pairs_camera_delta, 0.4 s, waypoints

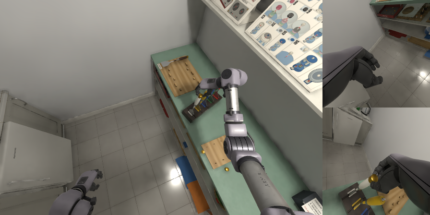R 250 -80 776, -4 45 89, -92 -37 15, 15, tips 15 32 124, 22 65 125, 5 59 125, -12 43 55, -28 40 51. L -339 399 672, 3 62 79, 7 78 -62, 26, tips 15 -26 124, 22 -68 126, 5 -68 126, -11 -40 66, -27 -38 59. Base. Camera 993, 0 -44 -90

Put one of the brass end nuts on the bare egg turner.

R: position x=-3 y=+3 z=+1 rotation rx=+1.9 ry=+0.5 rz=-0.2 grip=-15 thumb thumb_x=+1 thumb_y=+11 thumb_z=-3 index index_x=-1 index_y=-9 index_z=-3 middle middle_x=+0 middle_y=-2 middle_z=-1 ring ring_x=+0 ring_y=-1 ring_z=+1 little little_x=+0 little_y=+0 little_z=+0 | L: grip=+1 thumb thumb_x=+0 thumb_y=+0 thumb_z=+0 index index_x=+0 index_y=+0 index_z=+0 middle middle_x=+0 middle_y=+0 middle_z=+0 ring ring_x=+0 ring_y=+0 ring_z=+0 little little_x=+0 little_y=+0 little_z=-1 | base forward=+0 left=+0 turn_left=+0.0
